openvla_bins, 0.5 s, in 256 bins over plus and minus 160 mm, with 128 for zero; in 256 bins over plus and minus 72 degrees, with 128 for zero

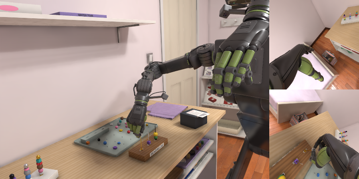R 24 207 941, 1 93 37, -36 35 -87, 4, tips 19 33 106, 18 59 108, 7 45 65, -10 42 58, -22 41 52. L 220 -11 468, 7 97 22, 84 -18 51, 96, tips 15 12 123, 21 -106 124, 4 -106 125, -13 -107 122, -28 -104 102. Base. Camera 511, -7 -97 -22

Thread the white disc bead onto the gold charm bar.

129 137 130 128 128 128 0 128 128 128 128 128 128 128 128 128 128 128 128 128 128 128 128 128 128 128 128 128 255 128 128 128 128 128 128 128 128 128 128 128 128 128 128 128 128 128 128
